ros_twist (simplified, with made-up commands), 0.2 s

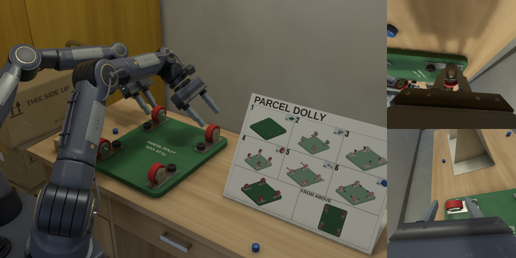R 636 -195 866, 10 -72 -69, -98 3 -18, 66. L 644 51 815, -1 -65 -76, 100 -1 0, 28. Base. Camera -411 -912 1550, 70 52 -50, 59 -81 -2

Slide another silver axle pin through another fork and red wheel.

right_twist: {linear: {x: -0.075, y: 0.120, z: 0.019}, angular: {x: 0.43, y: -0.23, z: -0.56}}
right_gripper: {position: 0.032}
left_twist: {linear: {x: -0.001, y: 0.013, z: 0.072}, angular: {x: 0.00, y: 0.00, z: 0.00}}
left_gripper: {position: 0.028}
cmd_vel: {linear: {x: 0.000, y: 0.000}, angular: {z: 0.00}}
